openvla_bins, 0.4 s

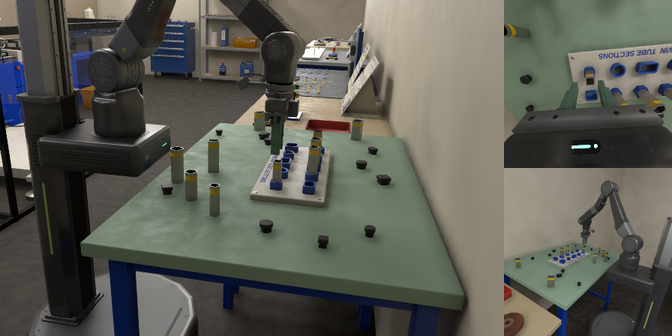R 59 -50 1075, -3 94 34, 20 -32 92, 38. Base. Camera 431, 3 -94 -33

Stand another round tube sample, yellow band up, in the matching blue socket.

77 137 82 128 128 128 87 128 128 128
